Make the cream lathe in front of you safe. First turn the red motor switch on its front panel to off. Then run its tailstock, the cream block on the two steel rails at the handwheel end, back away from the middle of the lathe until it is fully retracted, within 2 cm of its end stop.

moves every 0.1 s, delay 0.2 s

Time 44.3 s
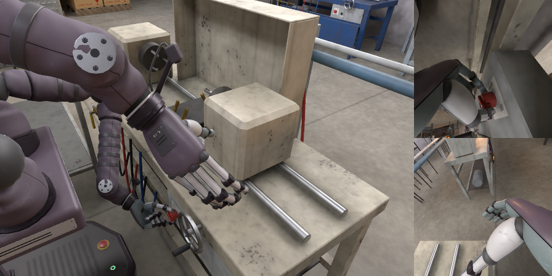C535 R506582352559568543536525410114t515476637i521609641m504609641r487610636l472611618e379506335 L466710430595484475489403521014t514480639i516439640m507463566r490463557l477465552e402618500

L498500502501500499500t505474493i503531486
L497500503502500499500t502492499i501510497
L497500504503499499500t500501500i499499500
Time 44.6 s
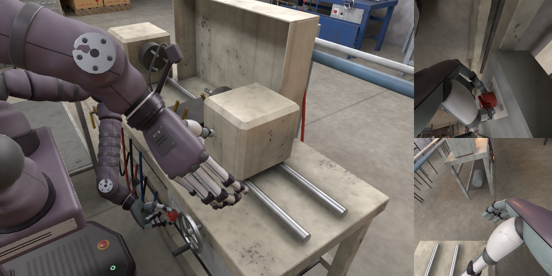C535 R506582352559568543536525410114t515476637i521609641m504609641r487610636l472611618e379506335 L466710430596484475489403521014t514480639i516439640m507463566r490463557l477465552e402618500

L497500504503499500500t499503500i499496500
L494500501t500505500i499495500m500500501r500500501
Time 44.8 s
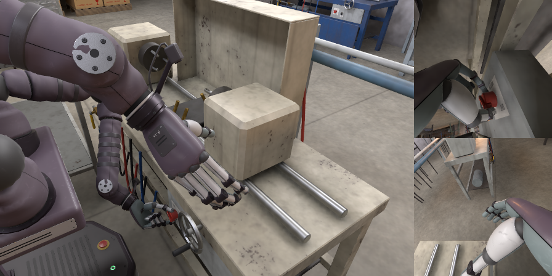C535 R506582352559568543536525410114t515476637i521609641m504609641r487610636l472611618e379506335 L466710430595484475489403520016t515482639i517438641m507463566r490463557l477465552e402618499

L492500497t500509500i499490500m500501506r501502505l501502505
L488500491t501507500i499493500m500501507r501502506l501503507
